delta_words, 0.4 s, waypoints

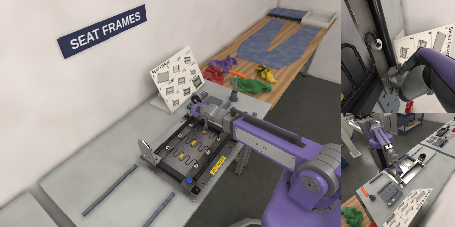R 131 914 972, 30 78 55, -85 -4 52, 0, tips 16 36 122, 16 63 122, 7 33 73, -8 29 66, -17 31 58. Base. Camera 999, -3 68 74, 100 4 0

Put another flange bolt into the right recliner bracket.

R up 6t500499499i500501500m500500501r500500499l500500499 B500500500
